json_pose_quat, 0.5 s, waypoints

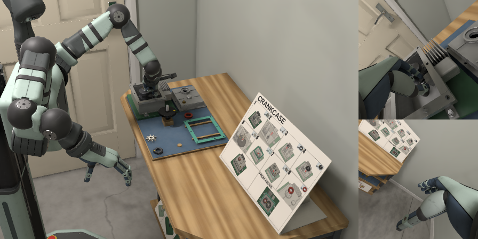R 316 -464 405, 0 0 -100, 100 0 0, 81, tips 13 -10 103, 18 89 104, 3 90 105, -11 90 102. L 434 408 83, 13 5 -99, 35 -94 0, 8, tips 13 -25 105, 13 -55 106, 5 -37 62, -9 -34 55. Base. Camera 442 -1319 1190, 5 81 -58, 100 -6 0
{"right": {"position": [0.316, -0.464, 0.405], "rotation": [0.001, -0.707, -0.707, 0.000], "gripper": 0.081, "thumb": [0.013, -0.010, 0.103], "index": [0.018, 0.089, 0.104], "middle": [0.003, 0.090, 0.105], "ring": [-0.011, 0.090, 0.102]}, "left": {"position": [0.434, 0.408, 0.083], "rotation": [0.014, -0.981, -0.179, -0.069], "gripper": 0.008, "thumb": [0.013, -0.025, 0.105], "index": [0.013, -0.055, 0.106], "middle": [0.005, -0.037, 0.062], "ring": [-0.009, -0.034, 0.055]}, "base": [0.000, 0.000, 0.000]}

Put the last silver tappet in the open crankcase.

{"right": {"rotation": [0.001, -0.707, -0.707, 0.001]}, "left": {"position": [0.434, 0.408, 0.116], "index": [0.012, -0.054, 0.105]}}
